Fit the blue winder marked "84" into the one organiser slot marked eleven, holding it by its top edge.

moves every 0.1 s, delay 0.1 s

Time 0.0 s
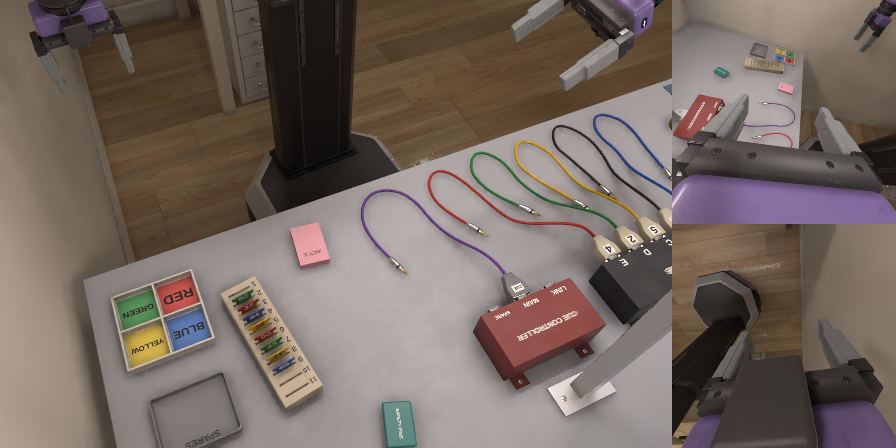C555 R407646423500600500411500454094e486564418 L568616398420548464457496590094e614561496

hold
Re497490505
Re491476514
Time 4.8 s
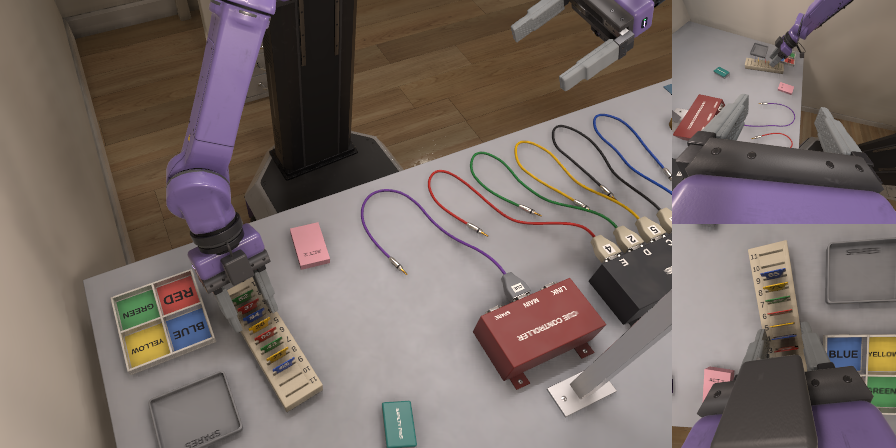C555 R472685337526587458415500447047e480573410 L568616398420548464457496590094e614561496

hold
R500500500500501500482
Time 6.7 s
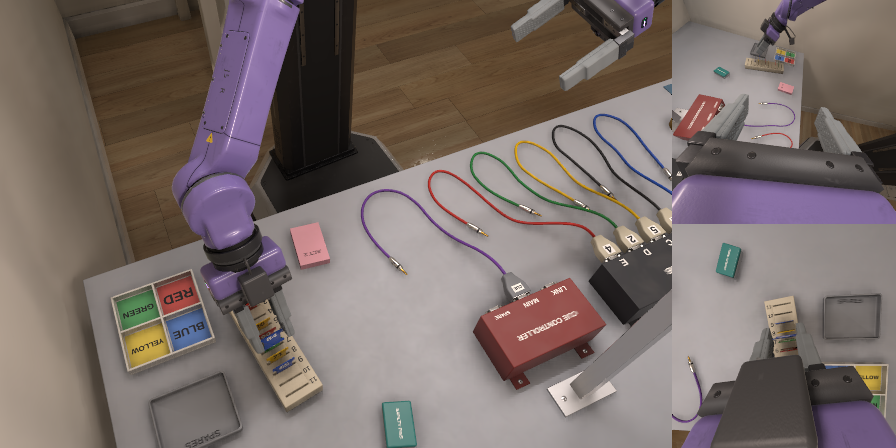C555 R484672318526587458415500448034e486579410 L568616397420548464457496590094e614561496

R518511472
R510514485
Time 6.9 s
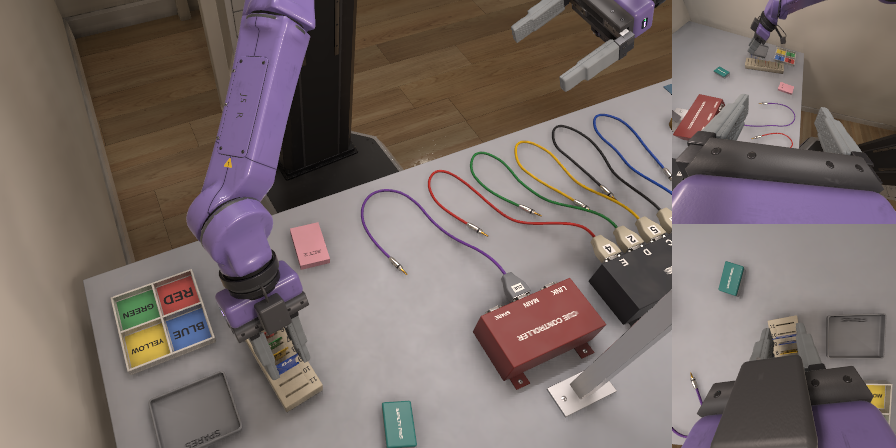C555 R488674312526587458415500448034e486585408 L568616397420548464457495590094e614561496

R505515492
R501513497
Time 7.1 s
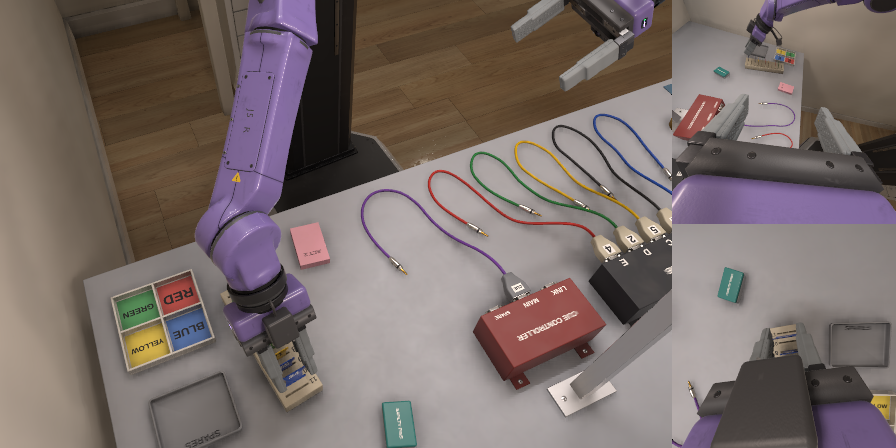C555 R489676311526587458415500448034e486589407 L568616398420548464457496590094e614561496

R500509499
hold
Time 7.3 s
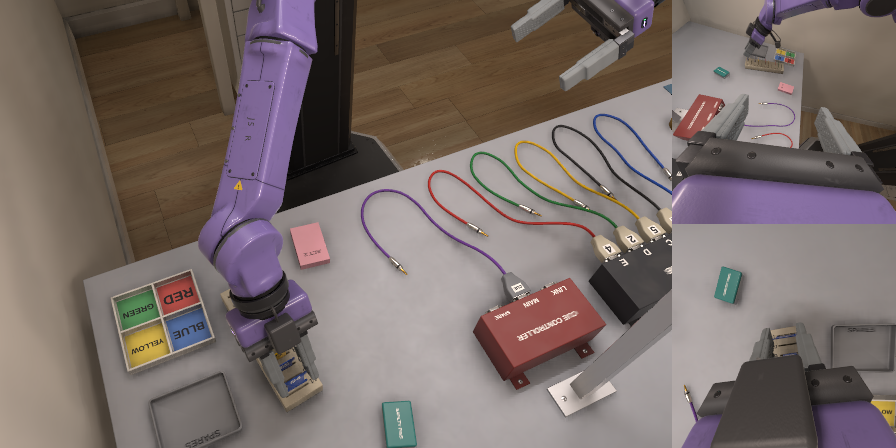C555 R489678310526587457415500448034e485590407 L568616397420548464457496590094e614561496

R500502500
hold
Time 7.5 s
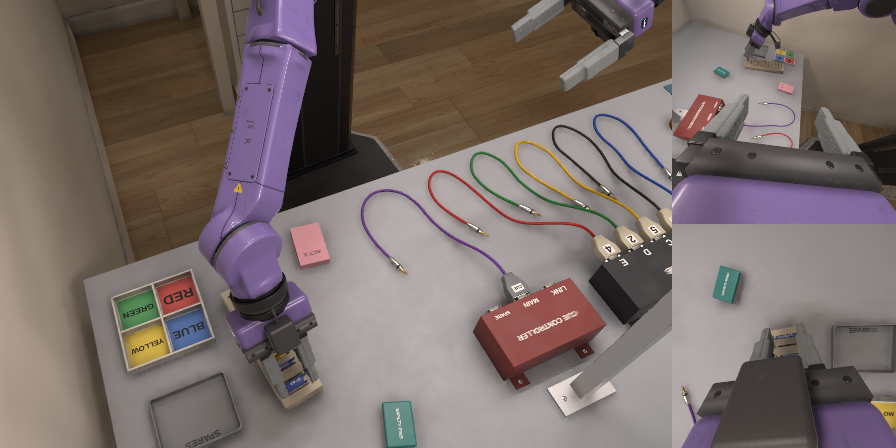C555 R489679310526587457415500448034e485590407 L568616398420548464457496590094e614561496

R500500500
hold
R500500500
R500502501500499499500
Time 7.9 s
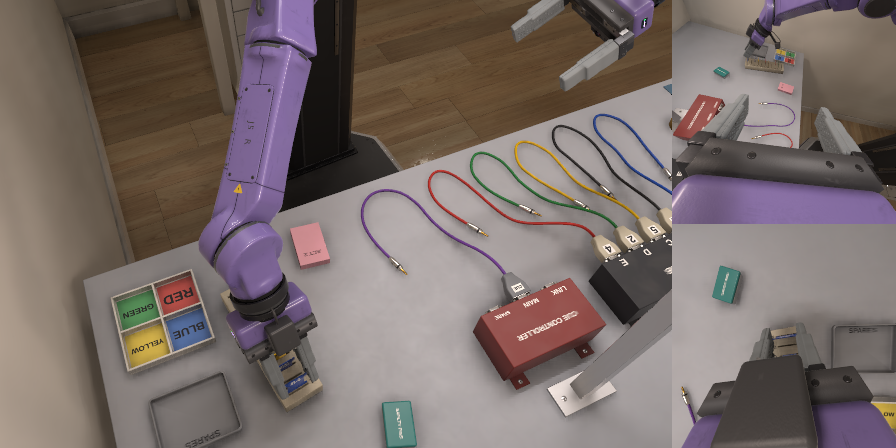C555 R489679310526587457415500448034e485591407 L568616397420548464457496590094e614561496

R501503501
R501505501
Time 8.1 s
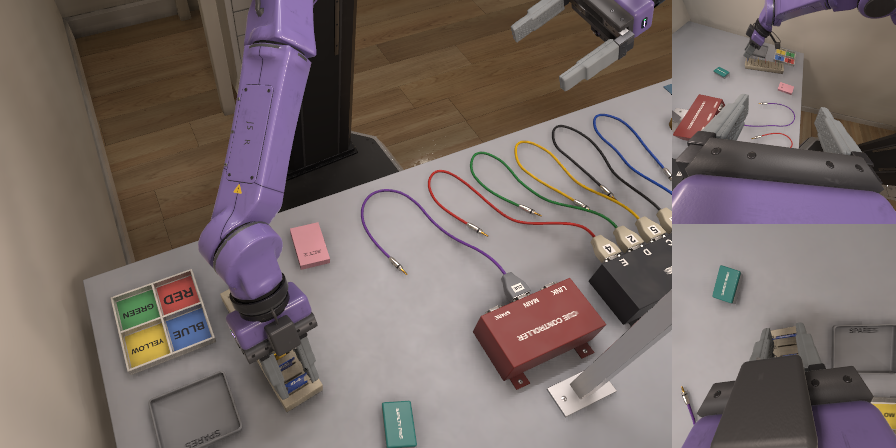C555 R489679310527586458415500447034e485591406 L568616398420548464457496590094e614561496

R500505500
R500506500
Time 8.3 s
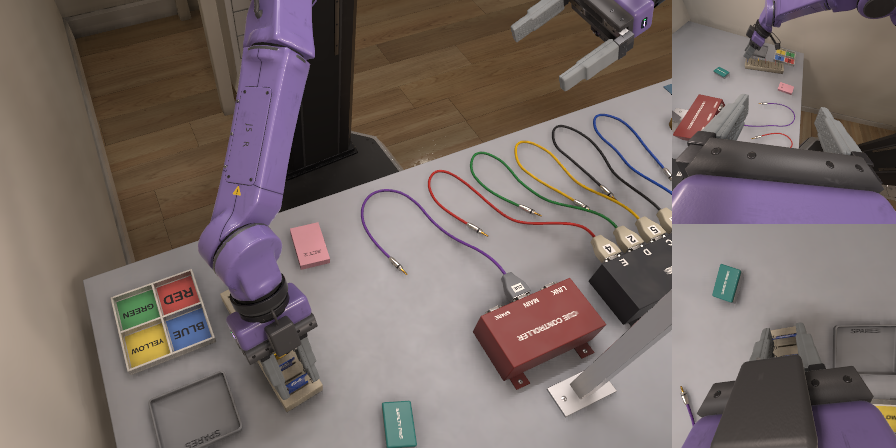C555 R489680311527586458415501447034e485591406 L568616398420548464457496590094e614561496

R500506500e496502498
R500508500
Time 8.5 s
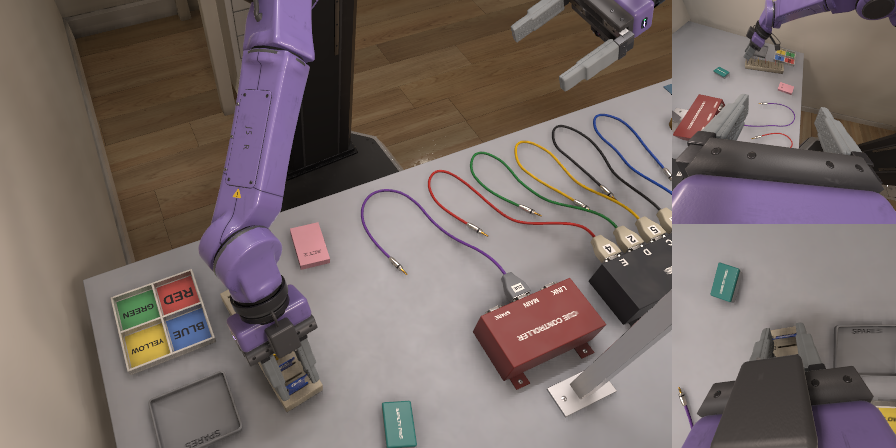C555 R489681310527586458415501447034e484592406 L568616398420548464457496590094e614561496

R500509500
R500509500
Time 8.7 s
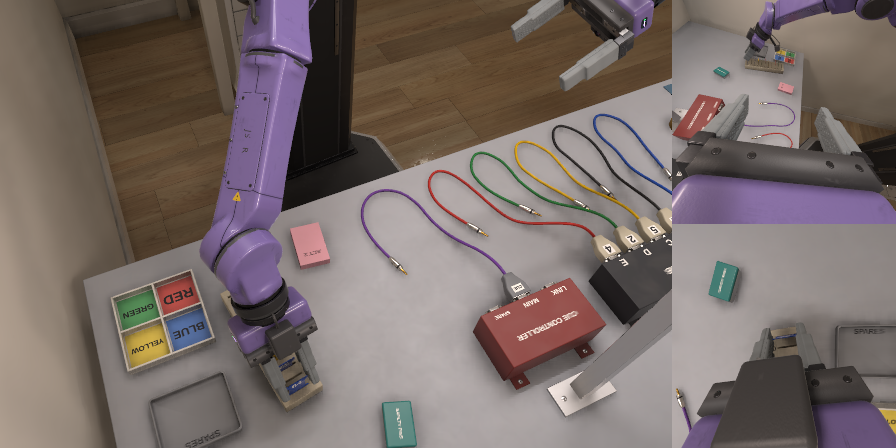C555 R489683310527586458415501447034e483593405 L568616398420548464457496590094e614561496

R500507500
R500505500
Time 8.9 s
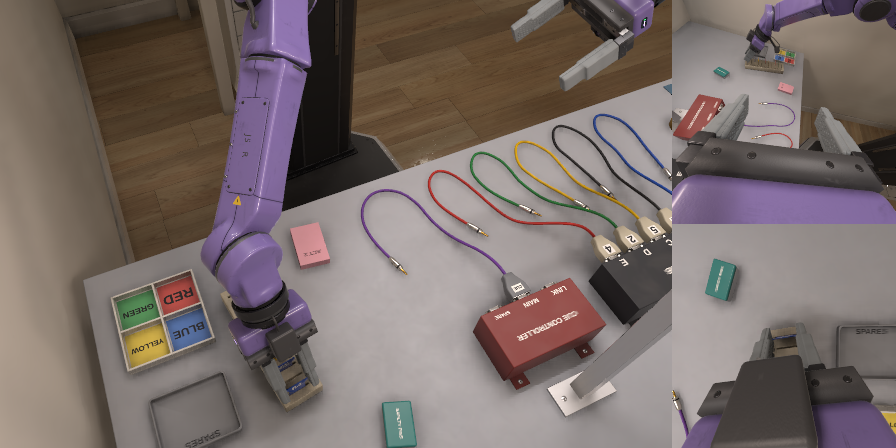C555 R489685310527586458415501447034e483594405 L568616397420548464457496590094e614561496

R500504500
hold
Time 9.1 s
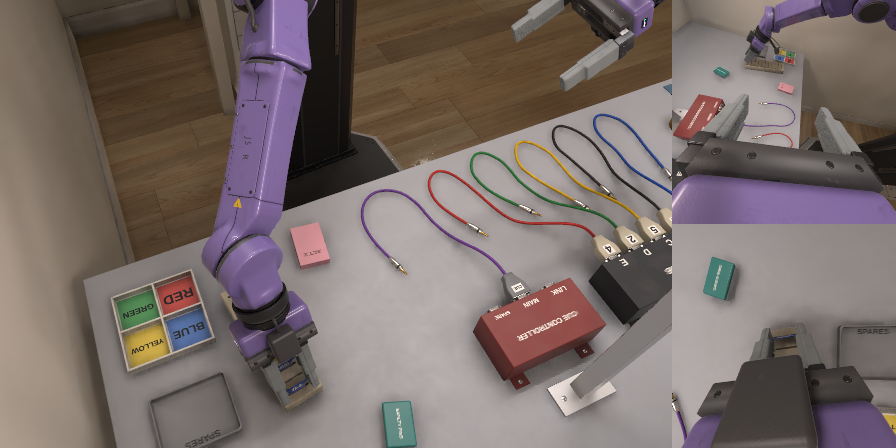C555 R489685310527586458415501447034e483594405 L568616398420548464457496590094e614561496

hold
hold
R500501500500500500526
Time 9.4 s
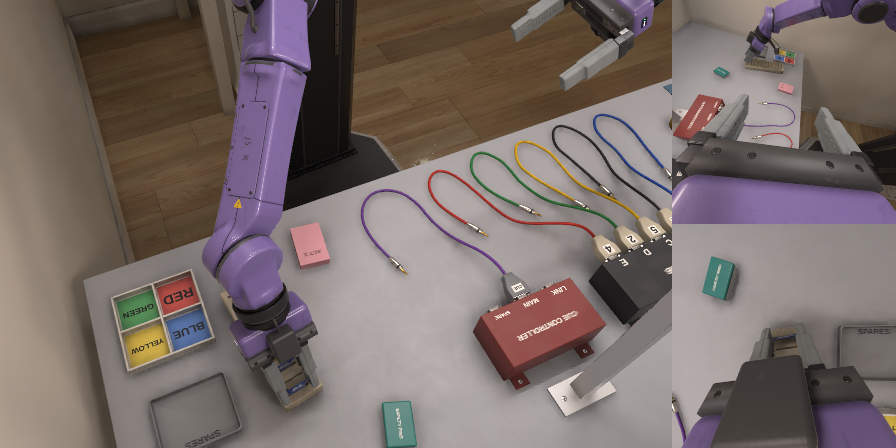C555 R489685310527586457415500447034e483595405 L568616398420548464457496590094e614561496

hold
hold
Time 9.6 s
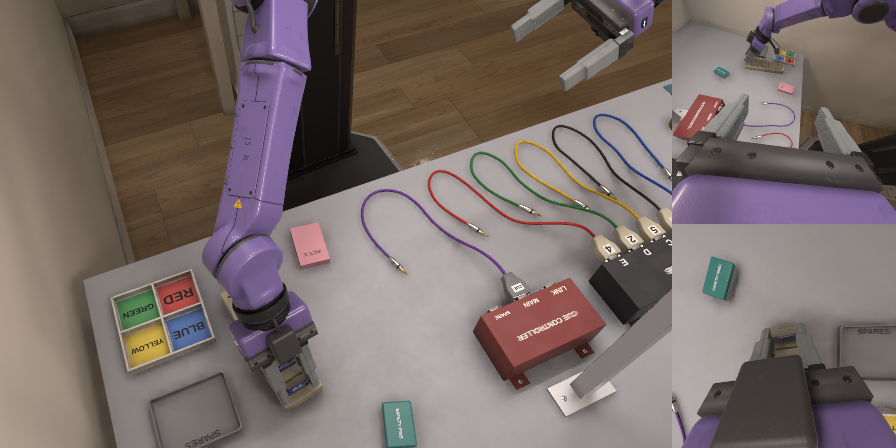C555 R489686310527586457415500447057e483595405 L568616398420548464457496590094e614561496

hold
R500498501
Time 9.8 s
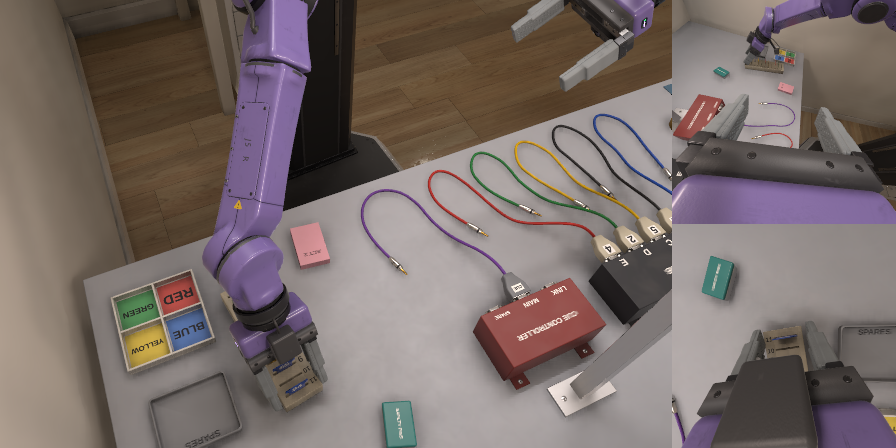C555 R489686310527586457415500447060e483595405 L568616397420548464457495590094e614561496

R500493501
R500486501
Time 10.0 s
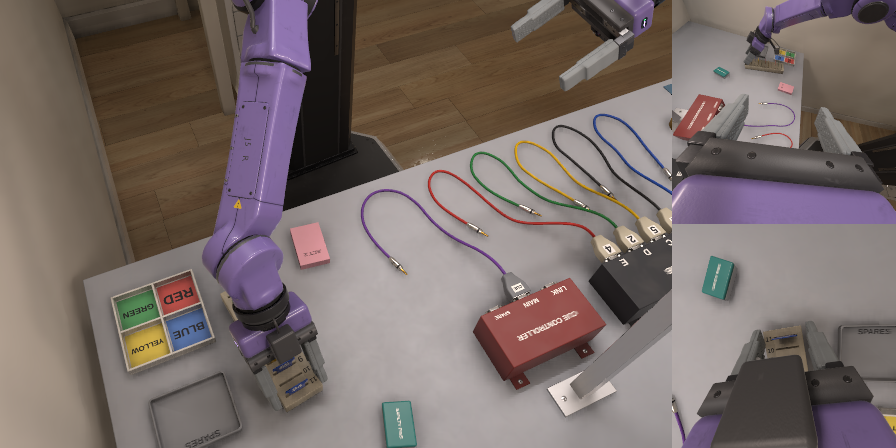C555 R489685311527586457415500447060e483594405 L568616398420548464457496590094e614561496

R499475501
R498466503
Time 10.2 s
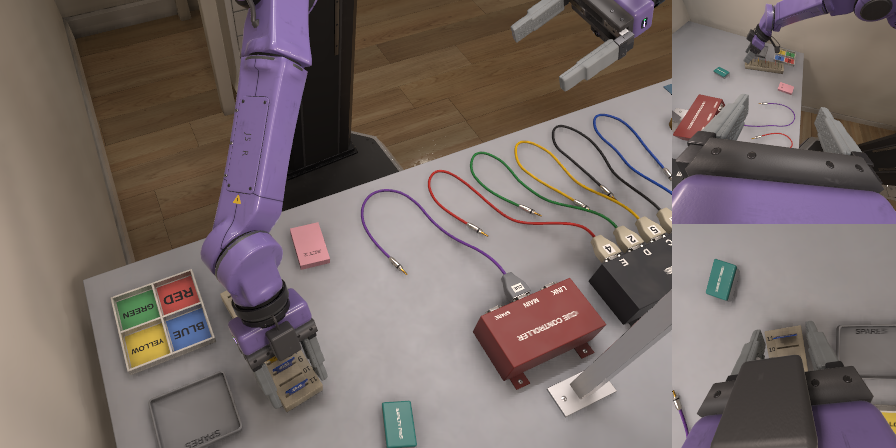C555 R489682311527586457415500447060e484591406 L568616397420548464457495590094e614561496

R495458508
R491455514
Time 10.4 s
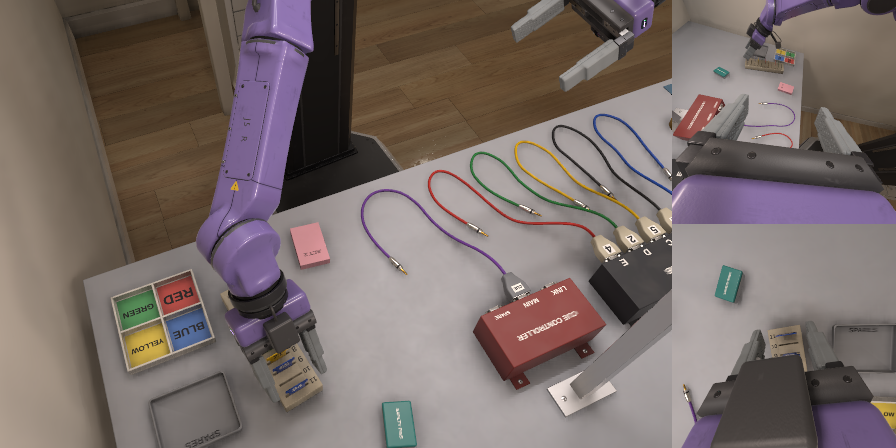C555 R488674312527586457415500447060e485586408 L568616397420548464457495590094e614561496

R489455519
R487460520e501460516
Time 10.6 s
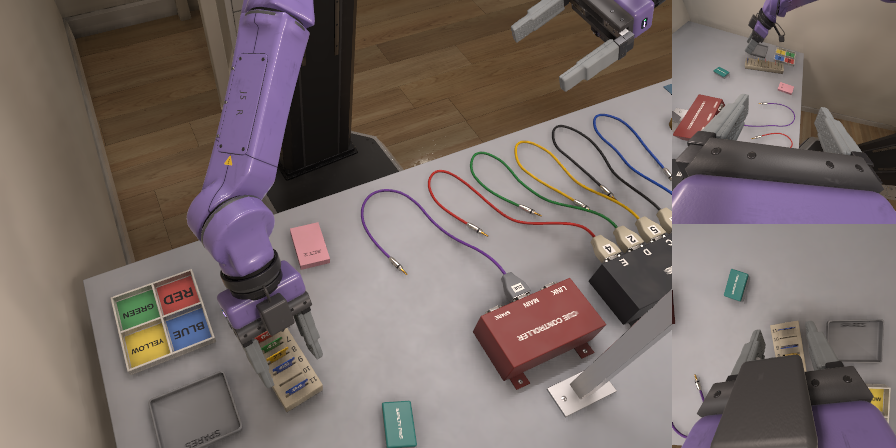C555 R486664316527586457415500447060e487579411 L568616398420548464457495590094e614561496

R489469518e500468514
R491478514
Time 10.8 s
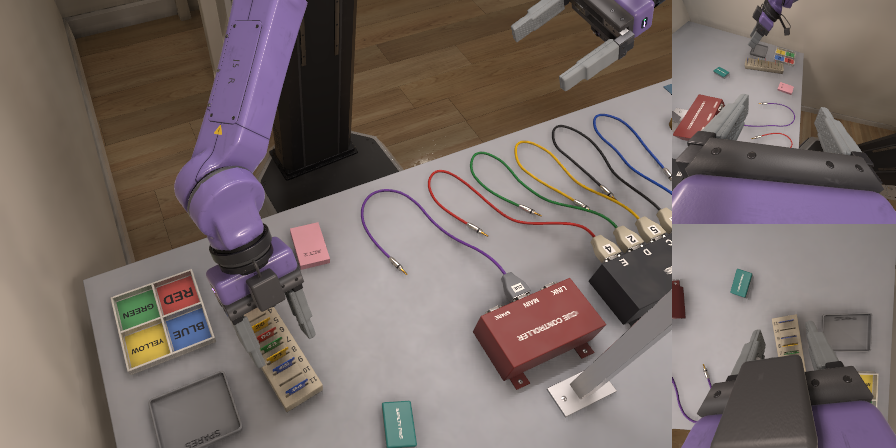C555 R484660318527586457415500447060e486572413 L568616398420548464457496590094e614561496

R495489508
hold
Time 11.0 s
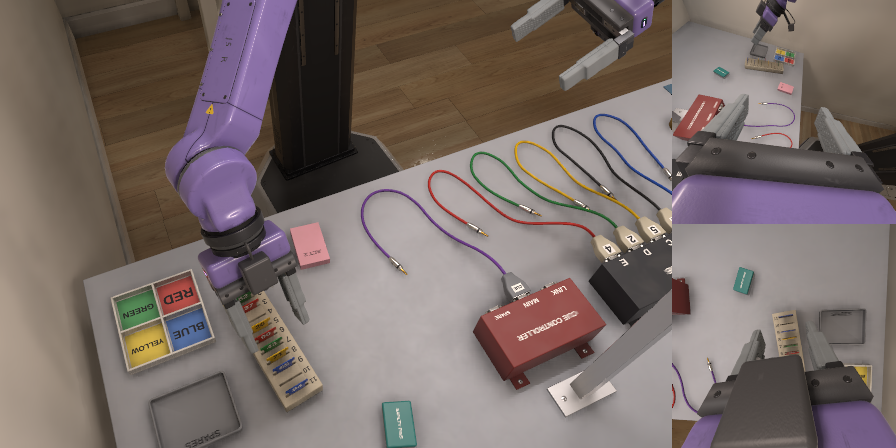C555 R483657320527586457415500447060e487569415 L568616398420548464457496590094e614561496

hold
R500500500
